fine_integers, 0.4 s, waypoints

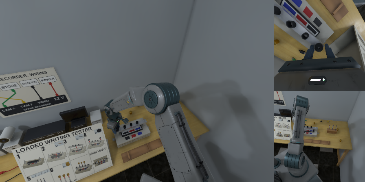R 353 478 874, 0 0 -100, -100 -4 0, 39. Base. Camera 3 183 1570, 72 29 -63, 38 -93 0
35288,47811,87420,-22678,21719,-68,3859,0,0,0

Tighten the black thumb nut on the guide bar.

35386,47713,87501,-27327,15450,-68,3859,-1,0,1
